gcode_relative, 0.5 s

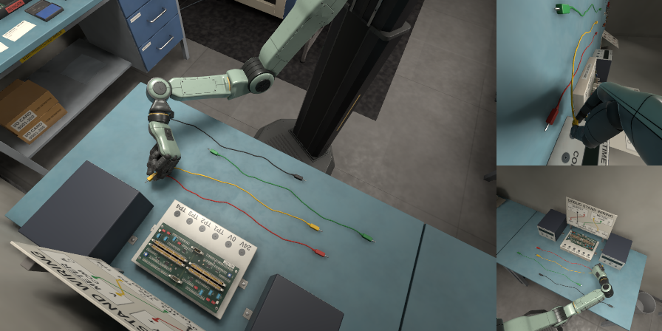R 784 84 59, 79 27 -55, -33 94 0, 0, tips 20 44 147, 21 71 150, 8 54 76, -14 52 68. Base. Camera 716 510 816, -26 -36 -90, -86 51 4

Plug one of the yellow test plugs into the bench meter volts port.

G91 G1 X26.9 Y9.3 Z-9.7 A0.1 B0.3 C10.0 S0.2
